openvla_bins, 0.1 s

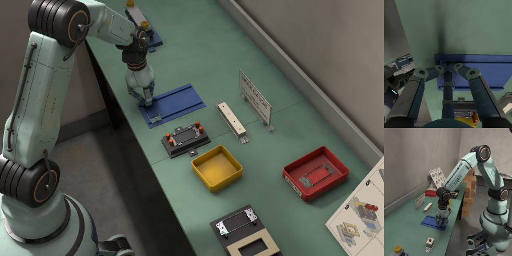R -151 -92 1494, 10 67 74, 99 -2 -12, 1, tips 0 -9 146, 7 4 147, -8 5 147. Base. Camera 1940, -8 -65 -76

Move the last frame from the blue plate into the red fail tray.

128 126 125 128 128 128 0 128 128 128 128 128 128 128 128 128 128 128 128
